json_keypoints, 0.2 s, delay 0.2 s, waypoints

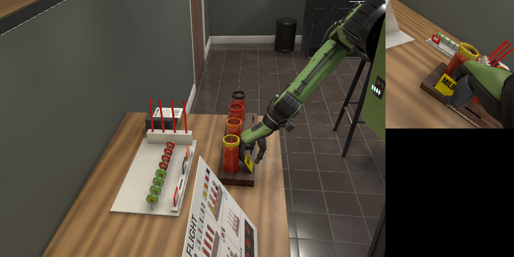R 277 -365 893, 4 12 -99, 99 -16 2, 21, tips 14 29 124, 21 65 125, 3 66 126, -10 40 66. Base. Camera 533 546 1644, -6 -84 -55, -99 11 -6
{"arm": {"points": [271.4, -379.5, 1012.2, 256.3, -362.1, 892.6, 296.9, -368.6, 893.6], "thumb": [13.5, 29.4, 123.9], "index": [21.2, 65.1, 125.0], "middle": [3.3, 66.1, 126.0], "ring": [-10.4, 40.4, 65.6]}, "base": [0.0, 0.0, 0.000]}

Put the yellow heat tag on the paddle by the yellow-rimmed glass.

{"arm": {"points": [280.6, -365.6, 1038.8, 257.5, -361.5, 919.4, 297.9, -367.8, 918.4], "thumb": [14.1, 30.2, 124.1], "index": [21.2, 65.5, 125.1], "middle": [4.3, 63.1, 124.0], "ring": [-10.4, 40.7, 64.5]}, "base": [0.1, 0.0, 0.001]}
